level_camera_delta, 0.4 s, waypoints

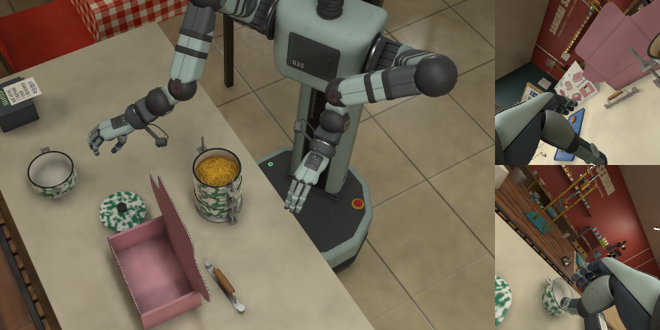R -332 1385 1004, -36 93 -6, -88 -36 -31, 31, tips 12 18 104, 18 61 105, 3 61 105, -10 62 102. L 144 1372 865, -17 93 -33, 44 37 82, 81, tips 13 10 103, 18 -89 104, 3 -89 105, -11 -90 102. Base. Camera 1574, 1 82 57, 100 -2 0

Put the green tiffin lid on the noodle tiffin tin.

R507535479508470488507t501496500i500503500m500503500r500503500 L500499501500499500500 B500500500
